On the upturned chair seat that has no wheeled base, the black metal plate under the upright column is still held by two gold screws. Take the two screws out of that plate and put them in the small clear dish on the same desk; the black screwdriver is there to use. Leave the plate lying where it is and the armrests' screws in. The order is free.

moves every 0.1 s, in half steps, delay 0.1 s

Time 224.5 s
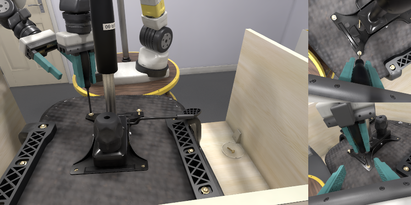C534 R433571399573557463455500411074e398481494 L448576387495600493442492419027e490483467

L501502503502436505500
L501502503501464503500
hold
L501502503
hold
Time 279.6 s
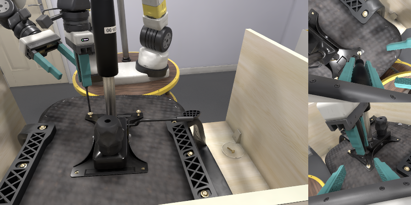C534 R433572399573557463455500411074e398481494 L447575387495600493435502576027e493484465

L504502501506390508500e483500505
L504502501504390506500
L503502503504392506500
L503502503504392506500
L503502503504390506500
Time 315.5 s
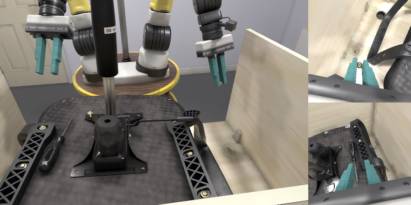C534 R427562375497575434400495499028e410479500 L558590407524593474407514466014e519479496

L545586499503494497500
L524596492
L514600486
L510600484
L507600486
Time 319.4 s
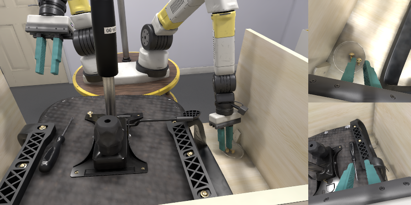C534 R427562376497575434400495499028e410479501 L568657397511595471407500464021e545510441

hold
hold
L497492501
L497480501
L501464504501498496500
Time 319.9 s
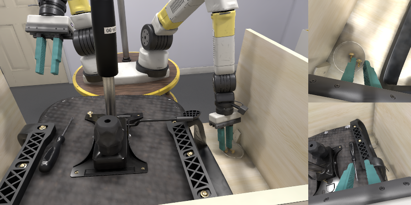C534 R427562375497575434400495499028e410479501 L568656397511595471407500464021e545509442

L506452508503498491500
L507442515506496483500
L511434523510494478500
L508420526509496480500
L502404524504498489500
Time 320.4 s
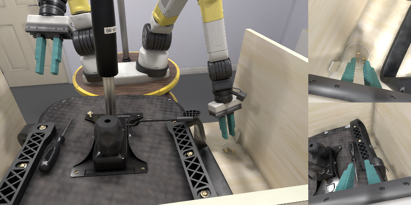C534 R427562375497575434400495499028e410479501 L570641400524594477409514462021e531499445

L498396523
L495394521
L491394520
L487394519
L482396515
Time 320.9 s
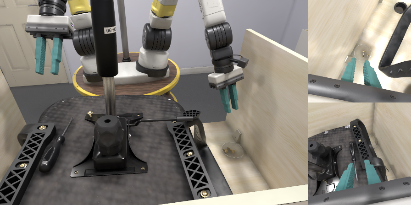C534 R427562376497575434400495499028e410479501 L569613406527594478409517461021e525485471

L474398512500502500500
L456408505497506501500
L429426496493510502500
L409448487492514504500
L399466479490516505500
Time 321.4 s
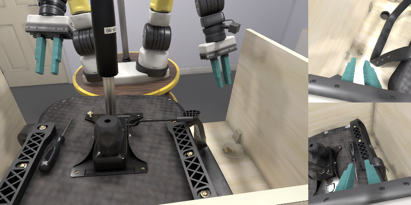C534 R427562376497575434400495499028e410479500 L556589407525593473407515466021e519479495

L394480475489518507500
L393484479490518505500
L392488483490518505500
L390492486490518505500
L391496491492518506500
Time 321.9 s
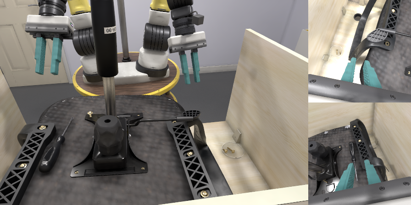C534 R427562375497575434400495499028e410479500 L527584401516591461402509481021e517479504

L389498495494516504500
L390502499494516504500
L389504501494516504500
L389504501494516504500
L389504501494516504500
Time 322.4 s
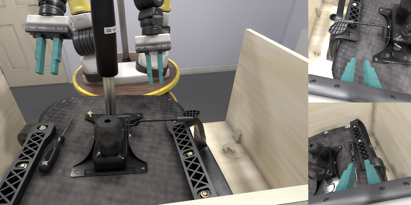C534 R427562376497575434400495499028e410479500 L497585400507589454400505495021e515478503

L391504497494518504500
L391504491494518504500
L392506483494518504500
L392508476492520504500
L400508471492522506500
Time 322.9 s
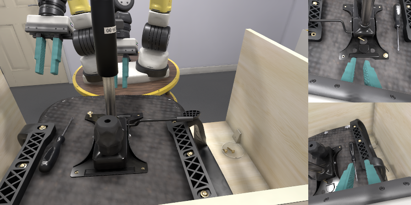C534 R427562375497575434400495499028e410479500 L467586397496586449401502511021e512478493

L411508470494520506500
L429506473494516504500
L449504482495512502500
L470502489
hold
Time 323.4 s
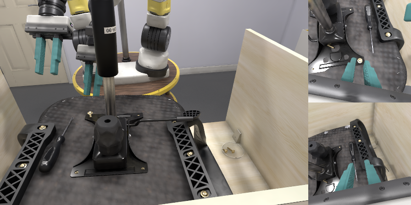C534 R427562375497575434400495499028e410479500 L447588390486583446403500526021e506480479

hold
hold
L501498503
L501500503500502500509
L500504500
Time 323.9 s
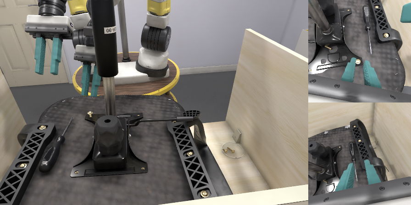C534 R427562375497575434400495499028e410479501 L447588389485583446403500526021e505480477

L499512497
L498520495
L498526493
L497530490
L497534490
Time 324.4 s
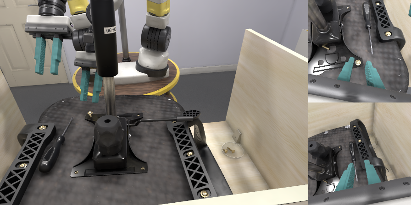C534 R427562375497575434400495499028e410479500 L446594387485583446404500527030e504481473

L497532490
L497526490
L496520492
L499516496
L499510497
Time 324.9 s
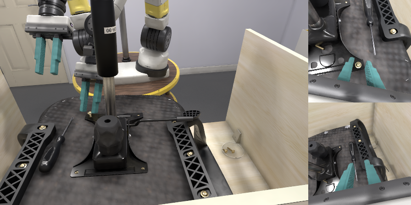C534 R427562375497575434400495499028e410479501 L445601384485583446404500527030e500483466

L501506498
hold
hold
L499500502
hold
hold
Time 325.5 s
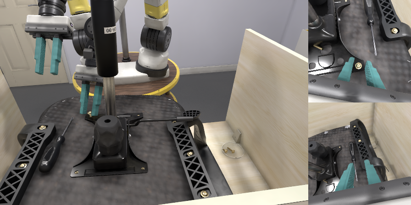C534 R427562375497575434400495499028e410479501 L445603384485583446404500527030e498484464

hold
hold
L503498503
hold
L503500503
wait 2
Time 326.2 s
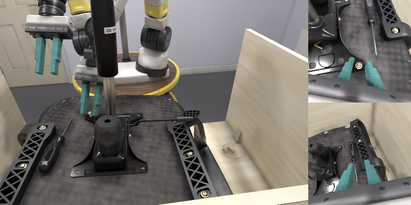C534 R427562375497575434400495499028e410479501 L445603384485583446404500527030e499484464

hold
L501498503500500500470
hold
hold
hold
hold
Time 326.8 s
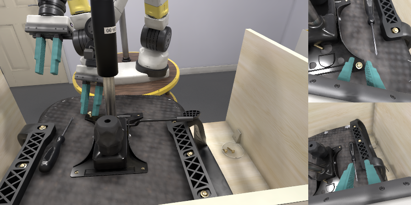C534 R427562375497575434400495499028e410479501 L445603384485583446404500527027e499483465

hold
hold
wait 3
L501490503
L501478503
L503464503
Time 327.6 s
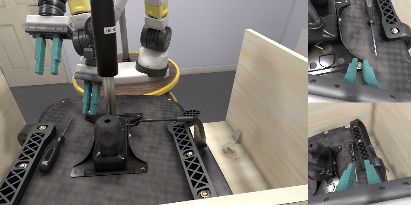C534 R427562375497575434400495499028e410479501 L445602384485583446404500527014e499483465

L510454508500498500500
L540452514502488501500
L570456518504476499500
L594468521507468498500
L606478523507464498500
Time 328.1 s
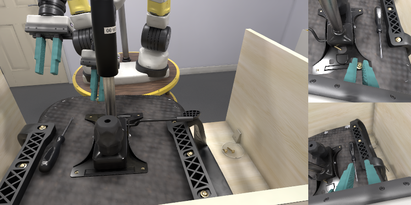C534 R427562376497575434400495499028e410479501 L456590386492584447401499515014e506480476

L612482525507462498500
L614484526507462498500
L612484525507462498500
L610484524507462498500
L610486526507462498500
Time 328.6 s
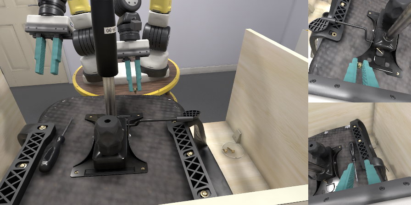C534 R427562375497575434400495499028e410479500 L486586393510587453402500480014e512478490

L610488526507462498500
L610492524507462498500
L610494524507462498500
L610496524508462496500
L610498524508462496500
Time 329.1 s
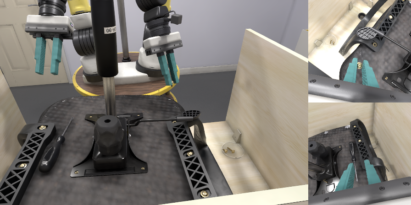C534 R427562375497575434400495499028e410479500 L517584399525590465415503447014e515478497

L610502524507464498500
L608504524507464498500
L608506526507462498500
L608506526507462498500
L606510523507464498500
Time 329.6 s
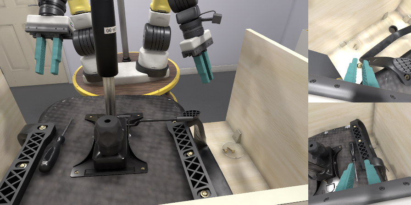C534 R427562375497575434400495499028e410479500 L547585405535592483439509421014e517479494

L603520522507466498500
L590546515505470498500
L573570509503478497500
L549588500501488496500
L529600496
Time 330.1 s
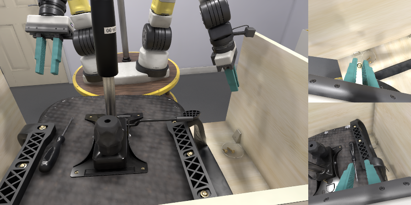C534 R427562375497575434400495499028e410479500 L571597409539592498462514408014e522482480

L517606493
L513606492
L512606491
L510604491
L508596490
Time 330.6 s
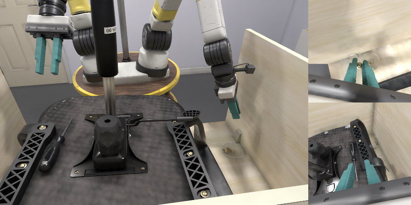C534 R427562375497575434400495499028e410479501 L576626406540592498463514408014e528491457

L507584492
L506562496
L503540497
L500520500
hold
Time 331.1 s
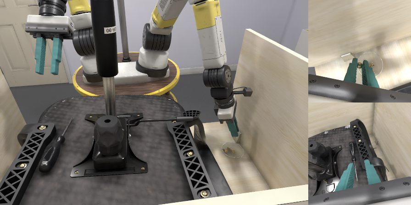C534 R427562376497575434400495499028e410479501 L578645404540592498463514408014e527503438

hold
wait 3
L498498499
hold
hold
hold
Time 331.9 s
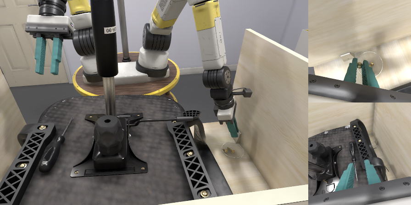C534 R427562375497575434400495499028e410479501 L578645404540592498463514408014e527504438

L500506500501494503500
L501516498504490506500
L501524496505484510500
L499530496504482512500
L499534497505484510500
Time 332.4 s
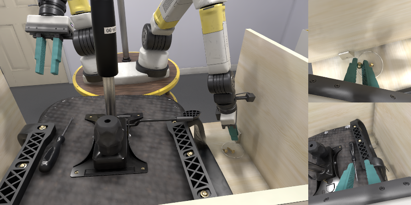C534 R427562375497575434400495499028e410479501 L578649403535594504471515406014e532506437

L499534497504490508500
L498526499
L499518502
L499512502
L500510500
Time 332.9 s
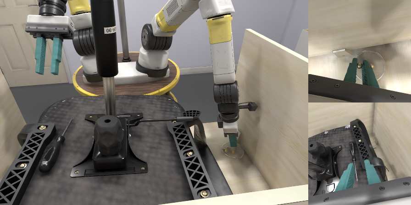C534 R427562376497575434400495499028e410479501 L578656403530595508476516404014e538513433

hold
L499500502
hold
L499498502500498500500
hold
hold
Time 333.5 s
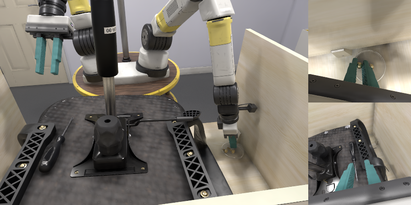C534 R427562376497575434400495499028e410479501 L578657402530595508476516404014e538514432

L497498501500500500510
L497498501500500500507
hold
hold
hold
hold
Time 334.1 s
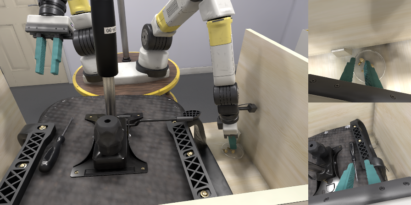C534 R427562375497575434400495499028e410479501 L578657402530595508477516404022e539514432

hold
hold
L499498502
L499486502
L499472502498502499500
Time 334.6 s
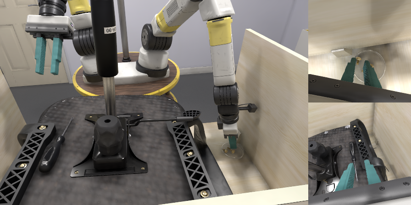C534 R427562375497575434400495499028e410479501 L578657403530595508476516404021e539514432

L499460504497506497500
L498450506496510492500
L497444509496518488500
L495440513494522487500
L493424514495516490500
